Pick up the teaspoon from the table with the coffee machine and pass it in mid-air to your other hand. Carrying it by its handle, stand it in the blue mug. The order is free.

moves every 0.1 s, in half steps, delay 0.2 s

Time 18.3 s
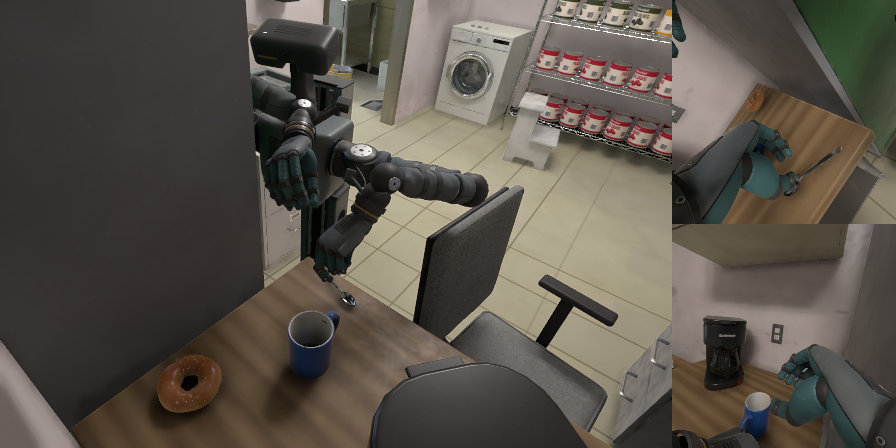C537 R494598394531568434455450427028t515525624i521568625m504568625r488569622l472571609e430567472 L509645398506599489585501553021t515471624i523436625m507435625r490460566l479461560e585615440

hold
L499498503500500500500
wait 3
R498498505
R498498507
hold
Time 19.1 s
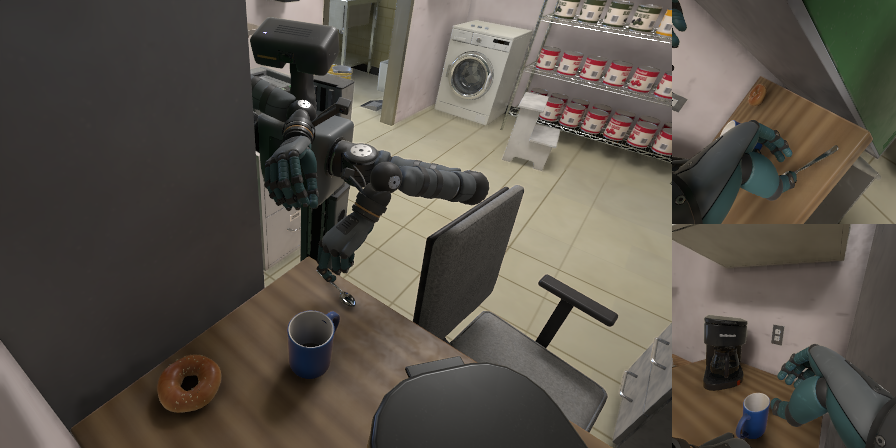C537 R494598394530568434456448427028t515525624i521568625m504568625r488569622l472571609e430567473 L510645399506599491582500557021t515471624i523436625m507435625r490460566l479461560e586615442

hold
hold
L501518502
L503538501
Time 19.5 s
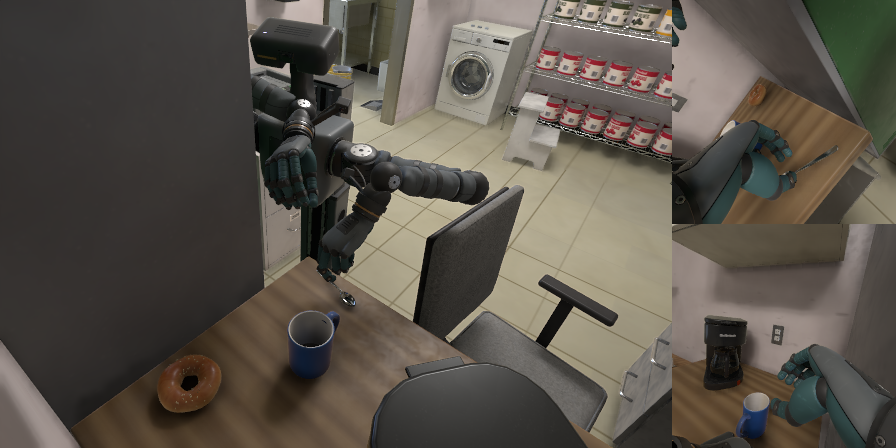C537 R494597394530568434456448427028t515525624i521568625m504568625r488569622l472571609e430567473 L510645399506599491582500557021t515471624i523436625m507435625r490460566l479461560e586615442

L503546503500498500500
L501542504
L499532503
L499522503
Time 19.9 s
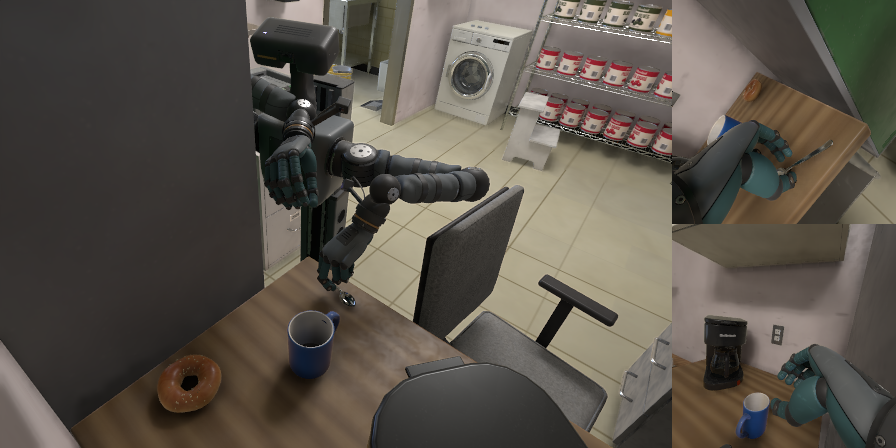C537 R494597394530568434456448427028t515525624i521568625m504568625r488569622l472571609e430567473 L511653399506599492582500558021t515471624i523435625m507435625r490460566l479461560e587614445

L499510503
hold
Li501498500
hold
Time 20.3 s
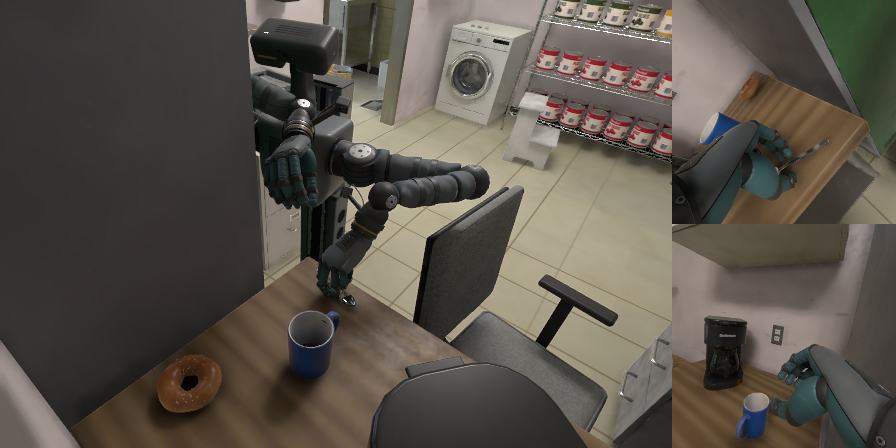C537 R493597394530568434456448427028t515525624i521568625m504568625r488569622l472571609e430567473 L511656399505599491582501558020t515471624i523437625m507435625r490460566l479461560e587614446

Lt500497500i501501501m500503500
L501500504t500496500i500503501m500505500
L500496504m500505500
Lt500496500i500506500m500505500
L500498504t500496500i500506500m500505500
Lt500496500i500506500m500505500
